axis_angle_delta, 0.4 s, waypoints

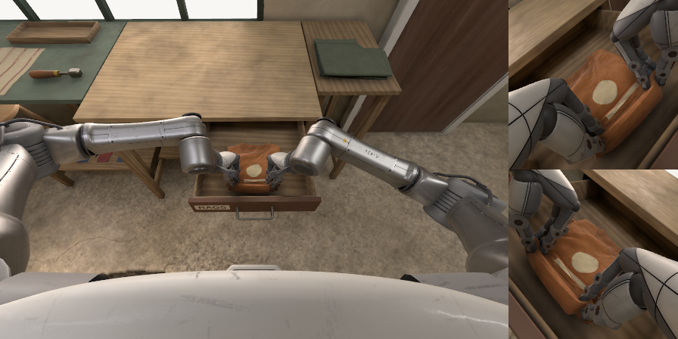R 460 -61 742, -23 9 -97, 92 34 -19, 0, tips 16 38 135, 29 53 135, 2 54 137, -11 50 131. L 464 67 741, -23 -10 -97, -93 33 19, 2, tips 16 -36 135, 24 -53 135, 6 -56 136, -11 -52 132. Base. Head 0 59. Camera 123 0 1386, 51 0 -86, 0 -100 0

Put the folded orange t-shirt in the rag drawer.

right position: -0.6 0.0 -0.4; rotation: -1.00 0.08 0.01 0.5; thumb: 0.5 3.5 -1.6; index: -0.8 -1.6 -0.7; middle: 0.3 -1.3 -0.7; ring: 0.0 0.1 0.0
left position: -0.9 0.0 -0.5; rotation: 0.54 0.63 -0.56 0.9; gripper: 0.0; thumb: 0.4 -3.2 -1.4; index: -0.4 1.8 -0.8; middle: 0.0 1.0 -0.5; ring: 0.0 0.0 0.0
base: 0.0 0.0 0.0
